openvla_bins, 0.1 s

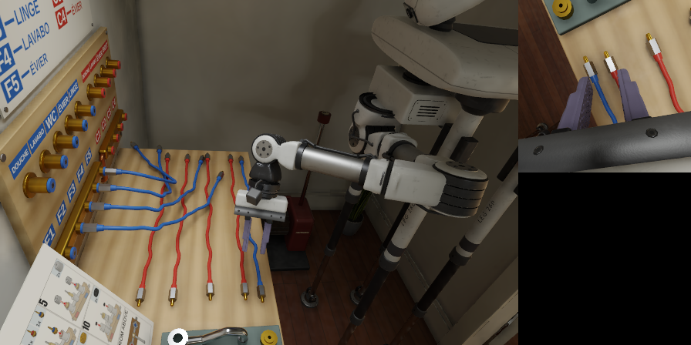R -11 167 747, -15 98 14, -99 -15 -1, 29. Camera 709, 12 -79 -60

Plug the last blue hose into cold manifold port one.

133 142 135 130 119 121 68
